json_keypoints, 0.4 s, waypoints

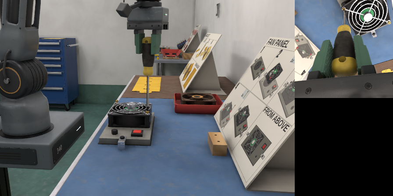R 443 -48 235, 0 1 -100, -95 30 0, 31. Base. Camera 503 -768 288, -8 97 -25, 100 9 1
{"arm": {"points": [442.6, -49.1, 354.8, 467.2, -55.9, 234.8, 418.3, -40.5, 234.9]}, "base": [0.0, 0.0, 0.000]}

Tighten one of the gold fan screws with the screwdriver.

{"arm": {"points": [442.6, -49.1, 352.8, 462.8, -53.9, 232.8, 422.7, -42.4, 232.8]}}
